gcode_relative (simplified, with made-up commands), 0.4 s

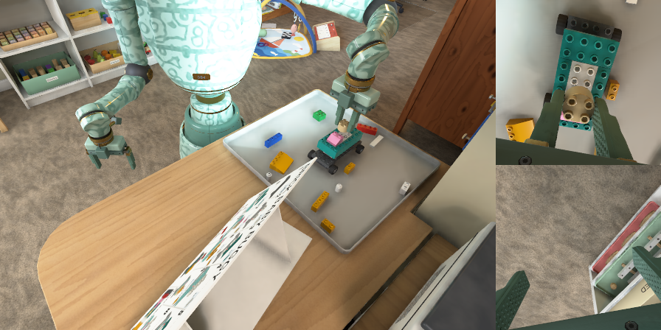R 372 -294 669, 0 0 -100, 0 100 0, 110. L 414 432 909, 2 0 -100, 74 67 2, 30. Base. Camera 1057 169 1440, -67 0 -74, -2 100 1

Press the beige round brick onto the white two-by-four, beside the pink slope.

T2 G91 G1 X-0.9 Y0.6 Z-20.1 A0.0 B1.1 C0.0 S19.4
